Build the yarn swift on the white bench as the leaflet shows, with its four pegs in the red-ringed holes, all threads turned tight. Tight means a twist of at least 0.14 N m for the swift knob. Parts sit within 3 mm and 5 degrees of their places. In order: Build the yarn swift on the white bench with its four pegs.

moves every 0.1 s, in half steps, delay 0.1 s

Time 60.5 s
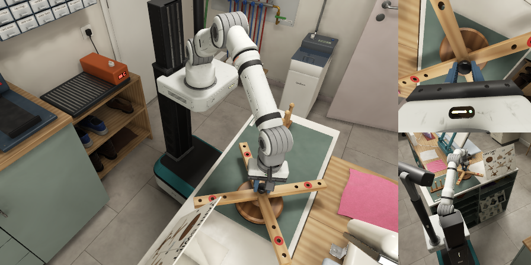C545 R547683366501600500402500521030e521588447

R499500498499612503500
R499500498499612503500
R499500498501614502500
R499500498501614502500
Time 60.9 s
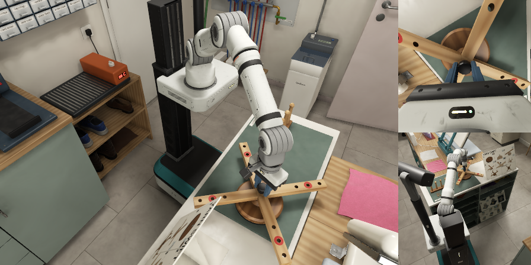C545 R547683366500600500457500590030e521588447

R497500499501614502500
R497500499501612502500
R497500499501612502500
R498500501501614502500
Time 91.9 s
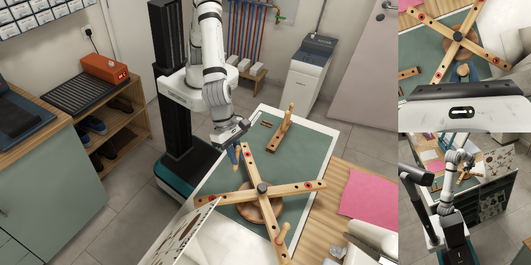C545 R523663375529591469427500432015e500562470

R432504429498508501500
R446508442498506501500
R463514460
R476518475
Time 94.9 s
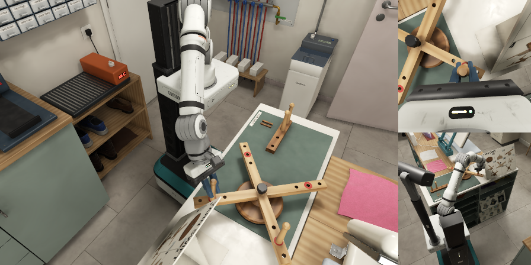C545 R508676358527591468423500436015e494574456

hold
R500500500500500500524
hold
hold
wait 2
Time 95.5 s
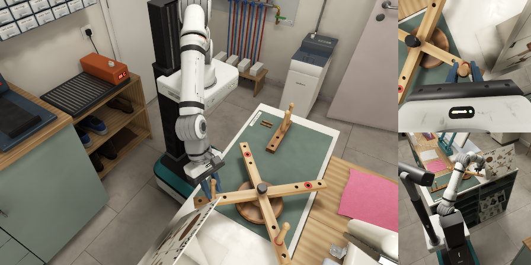C545 R508676358527591468423500436032e494574456

hold
R497488503
R494468507
R489454517
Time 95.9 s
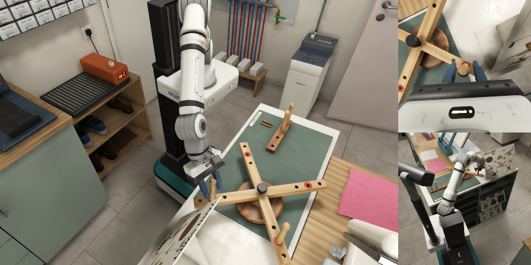C545 R508675359527591468423500436039e494573456

R484456532
R482468554500496500500
R482482582500494500500
R488494603500494500500
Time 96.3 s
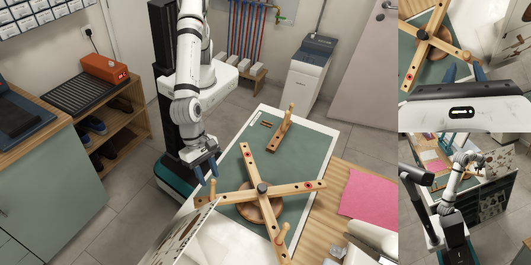C545 R505667367528591468424500435039e493567464

R500502613500494500500
R517506611500492500500
R531508608501492502500
R543506606501492502500
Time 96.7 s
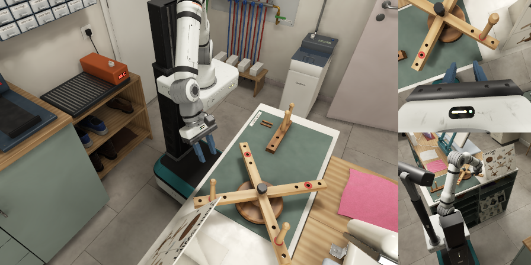C545 R506668393529590469427499431039e494555483

R554506602502492499500
R564506595502490499500
R570504589500490500500
R577502584500490500500
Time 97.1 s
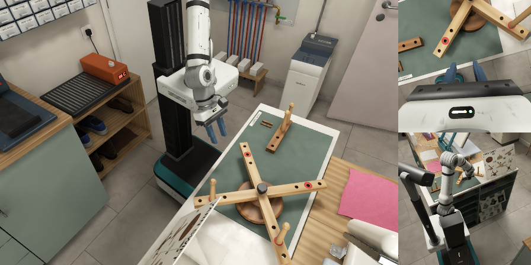C545 R516669411531591470431499427039e497551493

R584502579502490499500
R588502573502490499500
R592500568500492500500
R595500564500492500500
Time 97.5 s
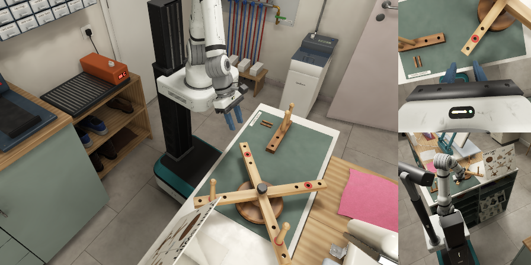C545 R534669428532591472436499423039e501548504

R598500561502490499500
R600500554502490499500
R601500551499492498500
R604502548499492498500
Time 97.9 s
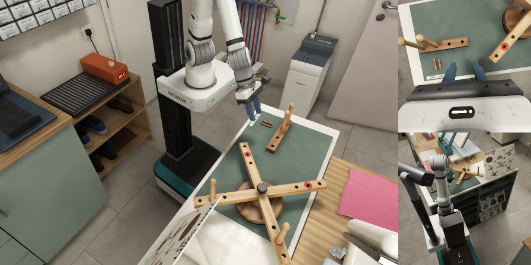C545 R556669442534591474442498419039e506547511

R607506545502492499500
R599510535502494499500
R584514528499496498500
R561516520499496498500
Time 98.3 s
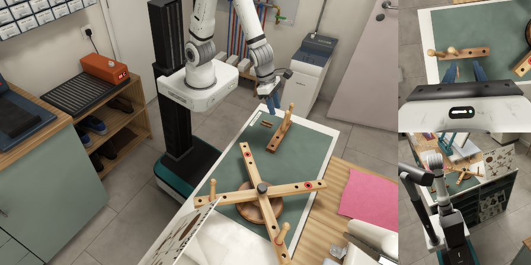C545 R574671450534591476445499417039e511548509

R538518511
R521516505
R509510501
hold
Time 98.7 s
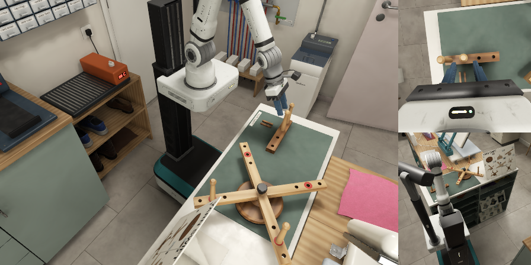C545 R581675452535591476446499416039e518549506

R500500500
hold
hold
R509520495502500499500
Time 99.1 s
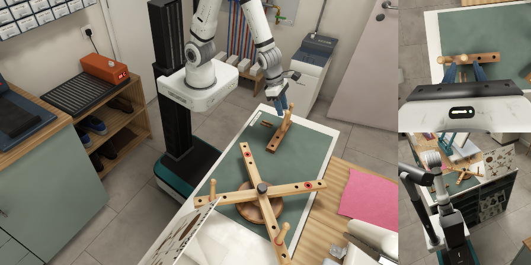C545 R581675452535590476446499416039e518550506

R517542489
R521552488
R519548488
R512536491
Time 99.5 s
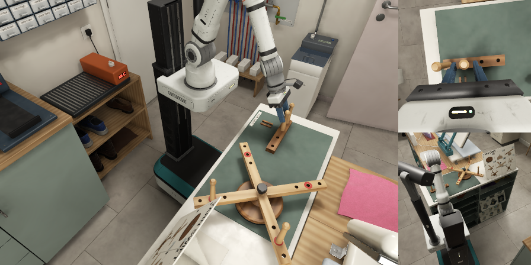C545 R585684450535591477446500416039e524553500

R509524495500498500460
R505512496
R502506499499500498500
hold
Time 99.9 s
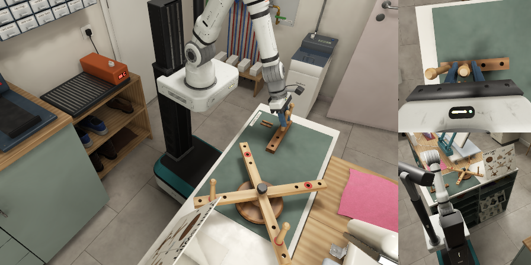C545 R586688449535591477447500415027e530556495

hold
hold
hold
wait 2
R500486500
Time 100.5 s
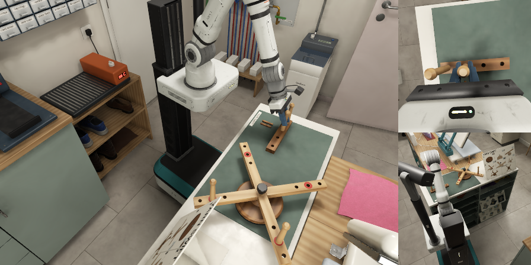C545 R586689449535591477446500416015e530556495

R500472500
R500464500
R499460498
R500456496
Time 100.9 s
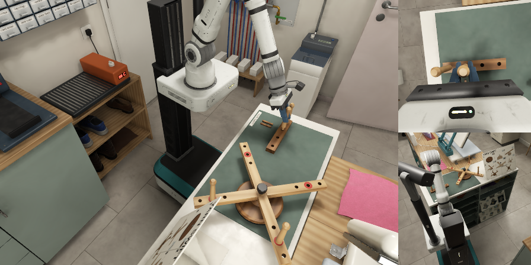C545 R587682449536590477446500416015e525553499

R500450472
R499450442
R501458414
R501464397
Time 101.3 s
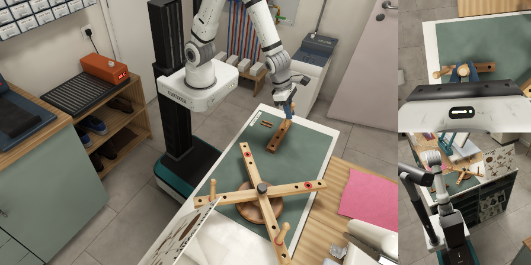C545 R587673441536591477446500416015e522552501

R500470389
R500476387
R501482384
R501486384
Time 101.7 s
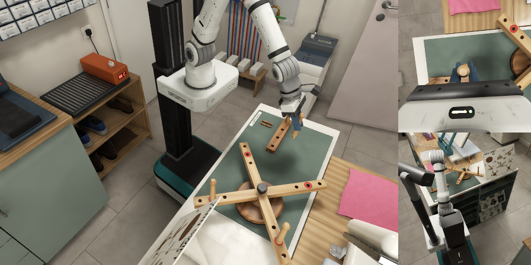C545 R587667418536591478446500416015e523555491

R499488385
R499492385
R500494387
R498498389
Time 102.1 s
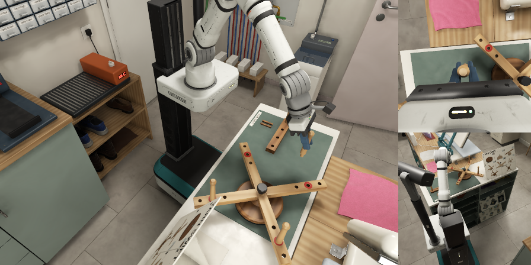C545 R588665394536591478446500416015e526563477

R497500403
R498502422
R498504445
R498506462
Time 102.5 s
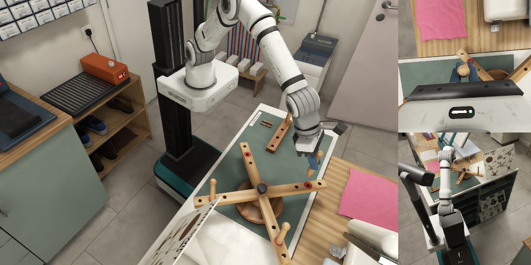C545 R588665374536591477446500416015e528574463

R498510479
R499514492
R500512500
R501506502
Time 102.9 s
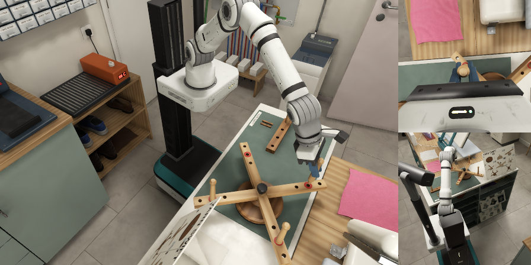C545 R588668371536591477446500416015e529576460

R500502500
hold
hold
hold
hold
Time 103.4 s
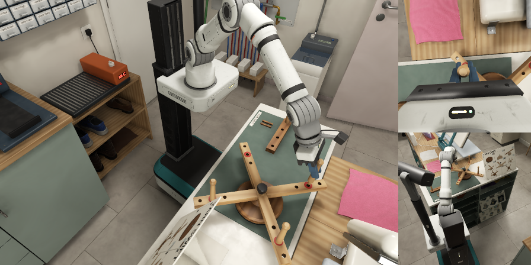C545 R588668371536591477446500416015e529577460

R501500502
R499504503
R499508503
R498510501
R498510501
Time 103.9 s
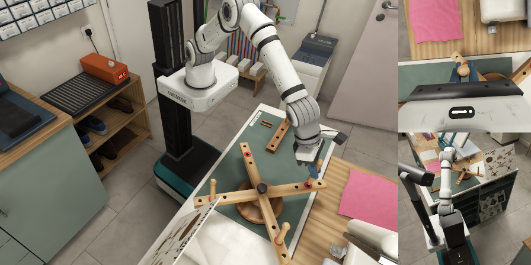C545 R588670371536591477446500416015e529577460

R500510500
R501510502
R500510500
R500510500
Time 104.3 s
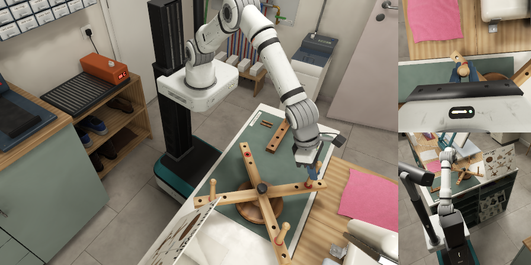C545 R588672371536591477446500416015e529578459

R498510501
R498512501
R498512501
R500510500
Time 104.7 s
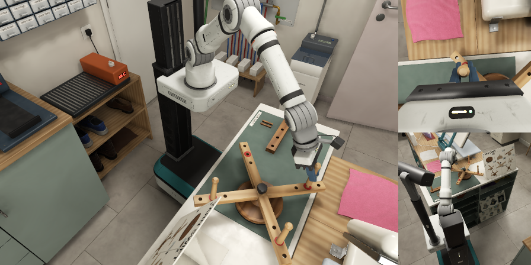C545 R588674371536590477446500416015e530578459

R500500500
R500496500
hold
hold
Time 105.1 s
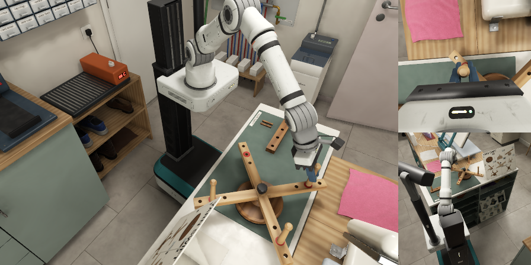C545 R588674371536591477446500416015e530578459

hold
hold
hold
hold
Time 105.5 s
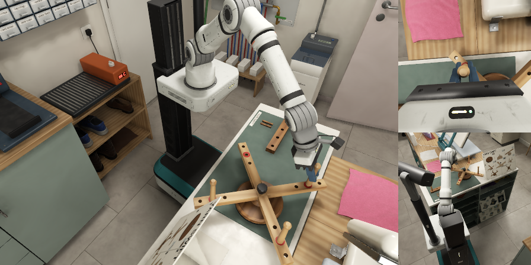C545 R588674371536591477446500416015e530578459

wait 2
R500502500
R499506498
R499508496
R499508498
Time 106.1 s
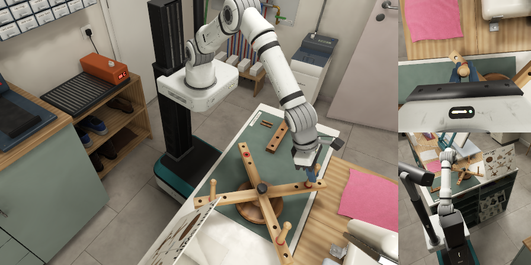C545 R588675371536591477446500416015e530579458

hold
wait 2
R500500500
R500500500500500500524
hold
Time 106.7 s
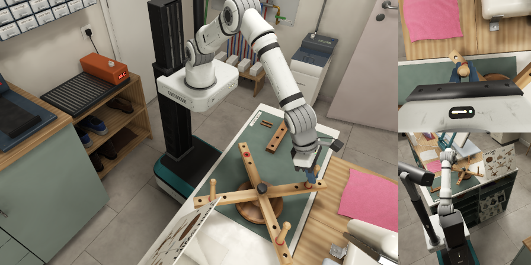C545 R588676371536591477446500416015e530579458

hold
hold
hold
hold
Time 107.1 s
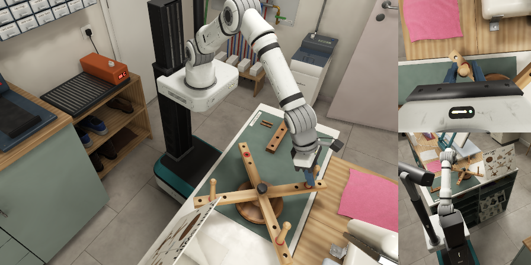C545 R588676371536591477446500416038e530579458

R498496501
R494480502
R490462506
R477456517
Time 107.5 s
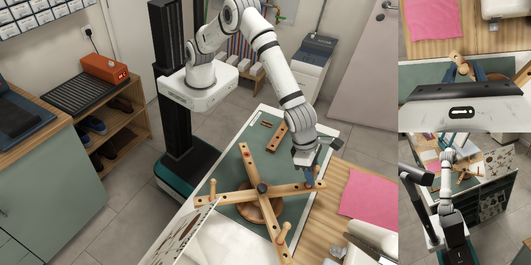C545 R587672371536591477446500416039e529577459

R467462532
R458468559
R457472585
R467476605
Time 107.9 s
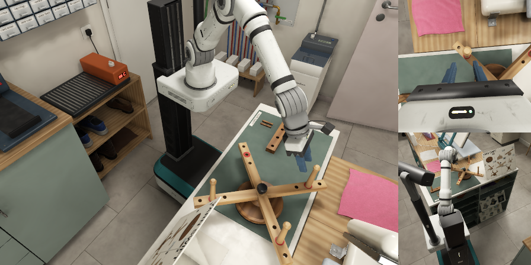C545 R580666380536590477446500416039e525570466

R481482612
R495490615
R502494617
R508498617
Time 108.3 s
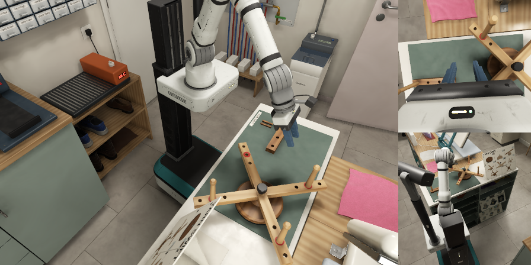C545 R576662403536590476446499416039e519558483

R514500615
R520504614
R524506613
R526510612
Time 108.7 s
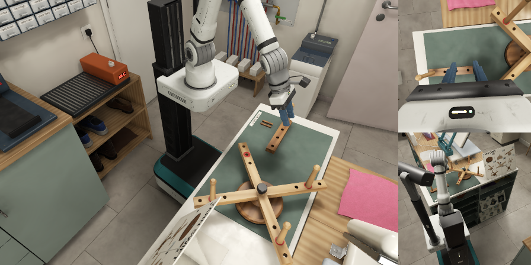C545 R578663427536590476446499416039e516551498

R529514611
R531520608500498500500
R533526603
R529532587
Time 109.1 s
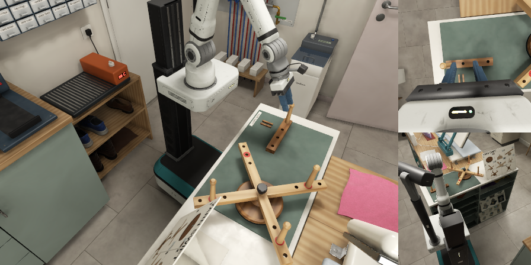C545 R584666451536590476447499415039e514548509

R525534570
R516532543
R509526524
R505516509
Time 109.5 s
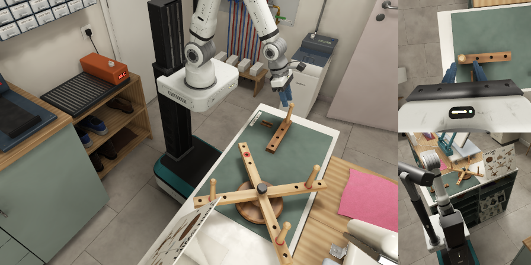C545 R588673463536590477447499415039e517549511

R501508504
R500504500
hold
R500500500
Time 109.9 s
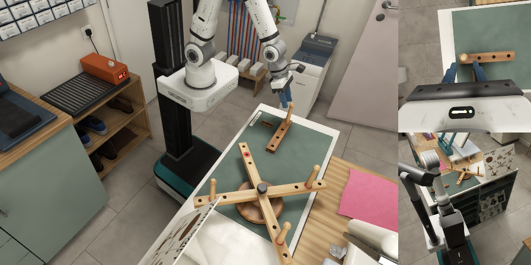C545 R588675464536590477447499415039e519549510

hold
hold
R509520495
R517542489500502500500
R523554487
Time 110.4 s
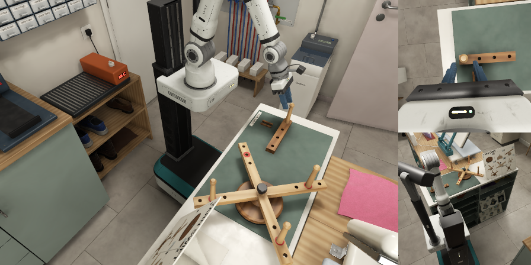C545 R589677463536590477447499415039e521550509

R522550490
R514536492
R509522495
R505512496502500499461
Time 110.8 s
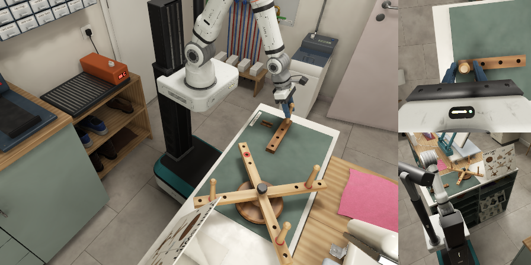C545 R593687461535591476446499416039e531554503

R502508499
R502504499
hold
hold
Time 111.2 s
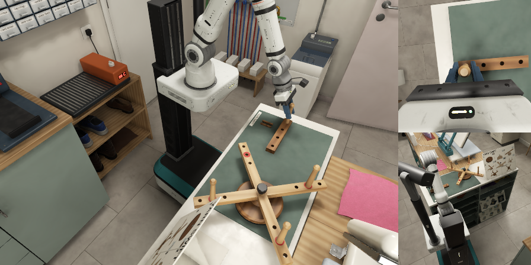C545 R594688461535591477446499416024e533555501

hold
hold
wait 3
R500482500
R500466500
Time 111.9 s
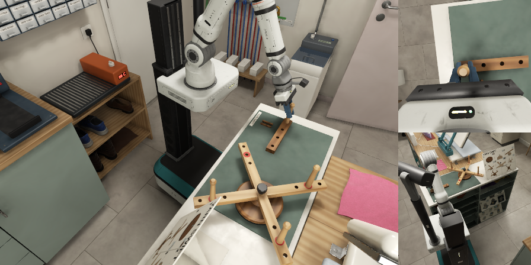C545 R594688461535591477446499416015e533555501

R497456499
R497452499500500500500
R489450489
R469452469
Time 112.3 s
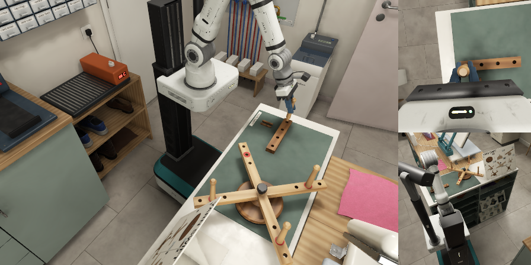C545 R594679461536591477446500416015e525551506

R450458446
R434466429
R425474422
R421478417
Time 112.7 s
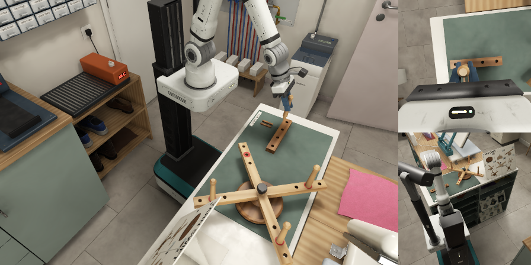C545 R585671451536591477446500416015e518549507

R420482415499502503500
R419488416
R419490417
R419492417
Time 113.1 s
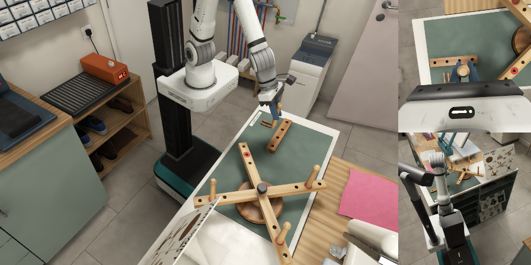C545 R569667433535591477445500416015e512549503

R421494417500502500500
R424496420
R431498426
R442500439
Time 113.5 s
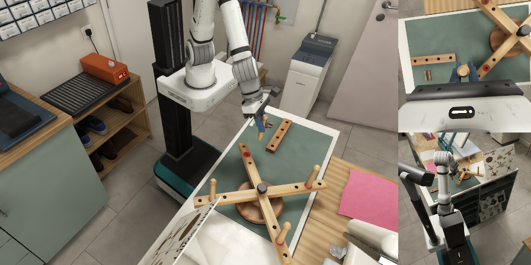C545 R553665415535591477445500417015e508551495

R455502455
R470506471
R483510483
R493514492
